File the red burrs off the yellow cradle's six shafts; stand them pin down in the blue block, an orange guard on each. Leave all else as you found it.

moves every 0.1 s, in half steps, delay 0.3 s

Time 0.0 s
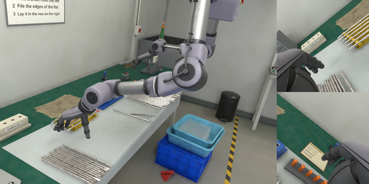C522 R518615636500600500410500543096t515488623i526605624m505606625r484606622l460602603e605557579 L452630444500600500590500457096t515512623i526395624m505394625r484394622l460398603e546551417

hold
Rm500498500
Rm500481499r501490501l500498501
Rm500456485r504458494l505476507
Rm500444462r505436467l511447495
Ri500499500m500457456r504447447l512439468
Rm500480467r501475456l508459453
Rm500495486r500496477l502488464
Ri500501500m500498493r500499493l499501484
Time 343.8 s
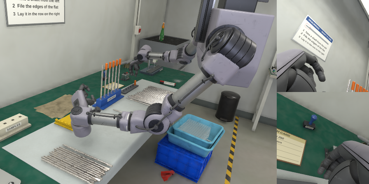C522 R507637668507600496438508578026t515526624i522568625m505567625r489540566l473538559e581575599 L454613504530509595571564471009t515471608i522437609m505457574r489460566l473462559e529600431

R502504502
hold
hold
R497510495
R494522491
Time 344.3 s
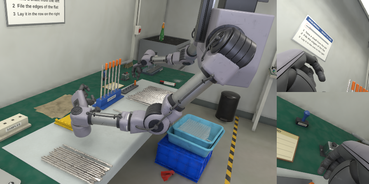C522 R510642672500600500439500579026t515526624i522568625m505567625r489540566l473538559e584575599 L454613504530509595571564471009t515471608i522437609m505457574r489460566l473462559e529600431

R494532491
R495534495
R498526500
R498516500
R500508500
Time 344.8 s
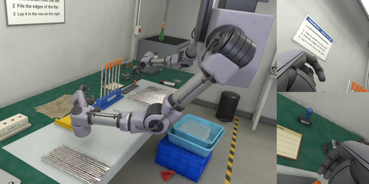C522 R509647671500600500439500579026t515526624i522568625m505567625r489540566l473538559e582578597 L454613503530509595571564471009t515471608i522437609m505457574r489460566l473462559e529600431

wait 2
Rt500501500m500499500
Rt500504500i500497500m500495500
hold
Rt500504500i500497500m500495500
Rt500504500i500497500m500495500
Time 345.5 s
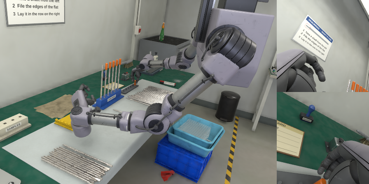C522 R509650671500600500439500579025t515527624i522568625m505567625r489540566l473538559e579581595 L454613504530509595571564471009t515471608i522437609m505457574r489460566l473462559e529600431

Ri500497500m500495500
Rt500504500i500497500m500495500
Rt500504500i500496500m500495500
Rt500499500m500499500
Ri500496501
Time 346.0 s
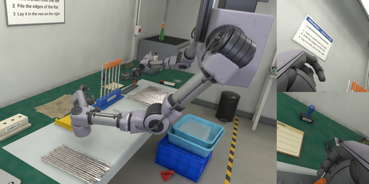C522 R509650671500600500439500579013t515533624i522563625m505559625r489540566l473538559e579581595 L454613504530509595571564471009t515471608i522437609m505457574r489460566l473462559e529600431

Ri500496500m500501499
Ri500495500
Ri499494500
hold
Rt500503500i500499500m500499500
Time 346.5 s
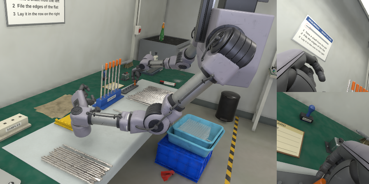C522 R509650671500600500439500579011t515532624i521557625m505558625r489540566l473538559e579581595 L454613504530509595571564471009t515471608i522437609m505457574r489460566l473462559e529600431

Rt501508498i500498498m500497499r500500499l500500499
R500498500t501509498i500498498r500500497l500500497
R500484500t501509497i500497498m500496498
R498468500t501509497i500496498m500495498r500500497
R494450491500498500500t501510497i500495498r500500497l500500498
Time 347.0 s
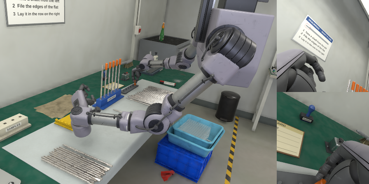C522 R509650671500600500439500579007t515534624i521554625m505558625r489540565l473538558e580581595 L454613504530509595571564471009t515471608i522437609m505457574r489460566l473462559e529600431

R482440476498494500500l500500498
R466436451498488498500t501510497i500494498m500494497r500500497l500500498
R451438434499484494500t501512496i499493498m500493497r500501497l500501498
R440436426500482490500t501514495m500492496l500501498
R433436431501482486500t501515495i499493497r500501497l500501498
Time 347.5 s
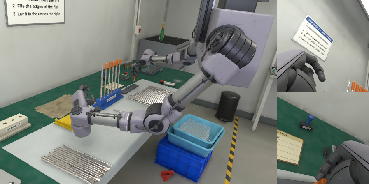C522 R507639668501600500437500578006t515535624i521554625m505558625r489540561l473538555e585576599 L454613504530509595571564471009t515471608i522437609m505457574r489460566l473462559e529600431

R428434436501480486500m500492496r500501498l500501498
R426432436500478488500
R428432436499476492500
R433434435501474494500
R435436433503474496500i500496498m500491496r500501499l500501499
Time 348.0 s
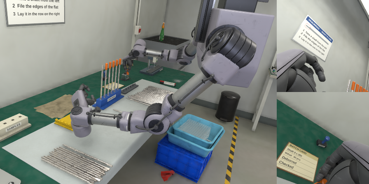C522 R491622650510599502425507566004t515536623i521552624m505557625r488542557l473539552e581575599 L454613504530509595571564471009t515471608i522437609m505457574r489460566l473462559e529600431

R436438429502474500500
R438442426503474505500
R443444421504472509500
R450448416506472513500
R455452411505470517500
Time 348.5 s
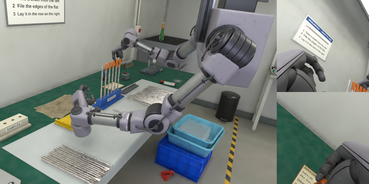C522 R473605632512599507412508548004t515536623i521552624m505557625r488543556l472540551e563581592 L454613504530509595571564471009t515471608i522437609m505457574r489460566l473462559e529600431

R463458404504470521500
R469464399504472523500
R480470395501474527500
R491474393499474528500
R503476393495474530500
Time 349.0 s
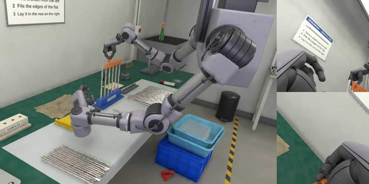C522 R461592609495599513403492523004t515536623i521552624m505557625r488543555l472540551e556586584 L454613504530509595571564471009t515471608i522437609m505457574r489460566l473462559e529600431

R513476393493476529500
R521476396489478526500
R525478407489478525500i500496499m500490495
R524486423490482521500
R521494443491486515500
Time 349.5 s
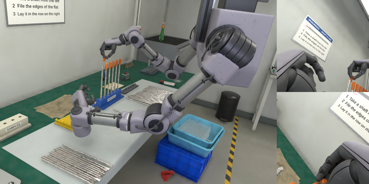C522 R460585581468594508405468502004t515536623i521552624m505557625r488543555l472540551e563594578 L454613504530509595571564471009t515471608i522437609m505457574r489460566l473462559e529600431

R510506467
R504514489497496504500
R500514498
hold
hold
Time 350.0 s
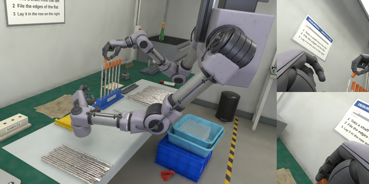C522 R464583566455589497411455494004t515536623i521552624m505557625r488543555l472540551e572599574 L454613504530509595571564471009t515471608i522437609m505457574r489460566l473462559e529600431

hold
R496510499500502498500
R492516497502502498500
R489514496
R486506498502500498500
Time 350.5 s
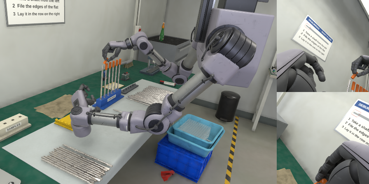C522 R464584566455589497411455493004t515536623i521552624m505557625r488543555l472540551e574599574 L454613504530509595571564471009t515471608i522437609m505457574r489460566l473462559e529600431

R484502499502500488500
R484500499502500476500
R484500497502500466500
R484502499503500462500
R486504499504500464500
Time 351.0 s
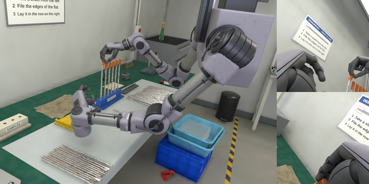C522 R461587565460592499408460493004t515536623i521552624m505557625r488543555l472540551e568602567 L454613504530509595571564471009t515471608i522437609m505457574r489460566l473462559e529600431

R488506498504500468500t501514495i500497499
R492508499502500476500
R496506499501500486500
R500504500501500492500
R500500500
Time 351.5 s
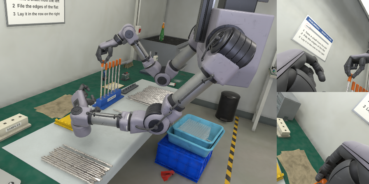C522 R458588565489599501401489493004t515536623i521552625m505557625r488543555l472540551e547599558 L454613504530509595571564471009t515471608i522437609m505457574r489460566l473462559e529600431

hold
hold
hold
hold
R498508500502500498500
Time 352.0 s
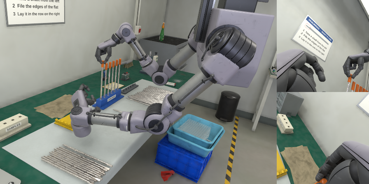C522 R458589565494600502400494493004t515536623i521553625m505557625r488543555l472540551e542597555 L454613504530509595571564471009t515471608i522437609m505457574r489460566l473462559e529600431

R498516498504502499500m500489494
R498524498
R500526500502500498500
R500520502
R500512500500500500500
R500506500
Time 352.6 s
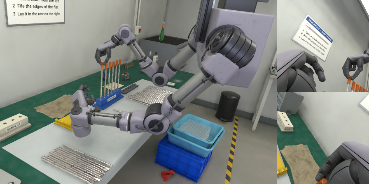C522 R458592564495600503400495493004t515536623i521553625m505557624r488543555l472540551e543598553 L454613503530509595571564471009t515471608i522437609m505457574r489460566l473462559e529600431

hold
hold
hold
R500500500500502500500t500507498i500499499m500494497
R500500500500504500500t500501500i500499500m500499500
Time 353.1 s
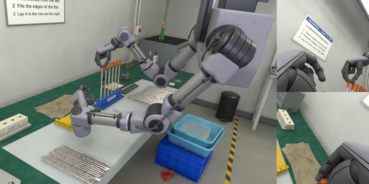C522 R458595565495600504400496493004t515536623i521553625m505557624r488543555l472540551e544599552 L454613504530509595571564471009t515471608i522437609m505457574r489460566l473462559e529600431

R500500500500506500500t500499500i500501500m500501500
R500500500500506500500i500501500
R500494500t500499500i500502500m500501500
R500484498500498500500
R502468498500494502500t500495500i501506500m500505500
R511456496501494504500t500492500i501512500m500509500r500498505l500499504
